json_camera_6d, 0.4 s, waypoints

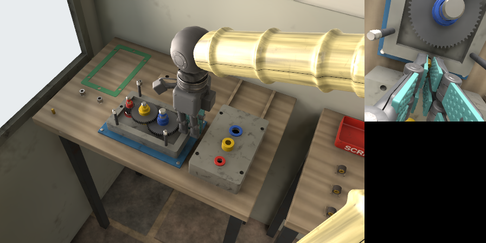R 21 13 819, 0 64 77, 45 -69 57, 6. Camera 707, 0 -63 -77
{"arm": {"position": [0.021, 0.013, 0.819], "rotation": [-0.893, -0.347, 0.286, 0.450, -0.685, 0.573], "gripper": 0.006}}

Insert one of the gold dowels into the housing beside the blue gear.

{"arm": {"position": [0.021, 0.017, 0.823], "rotation": [-0.888, -0.356, 0.292, 0.460, -0.680, 0.570], "gripper": 0.000}}
